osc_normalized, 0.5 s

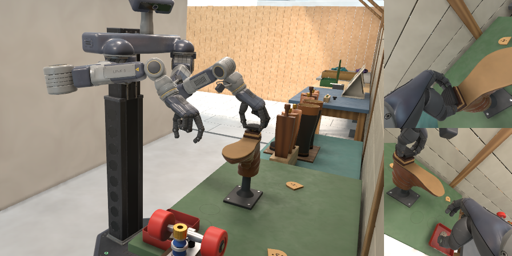R 478 -293 276, 1 0 -100, 99 10 1, 58, tips 15 10 124, 24 83 125, 6 84 125, -10 40 66, -21 39 60. L 594 -39 281, 1 21 -98, -99 -10 -3, 44, tips 15 -17 124, 23 -76 125, 6 -76 125, -10 -43 56, -22 -42 51. Base. Camera 1061 -1119 599, -54 79 -28, 82 57 4

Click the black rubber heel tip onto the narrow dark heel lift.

[0.000, 0.000, 0.000, 0.000, 0.000, 0.000, -0.23, 0.000, 0.000, 0.000, 0.000, 0.000, 0.000, 0.000, 0.000, 0.000, 0.000, 0.000, 0.000, 0.000, 0.000, 0.000, 0.001, -0.001, -0.054, -0.001, 0.011, 0.009, 0.38, 0.000, 0.000, 0.000, 0.000, 0.000, 0.000, 0.000, 0.000, 0.000, 0.000, 0.000, 0.000, 0.000, 0.000, 0.000, 0.000, 0.000, 0.000]
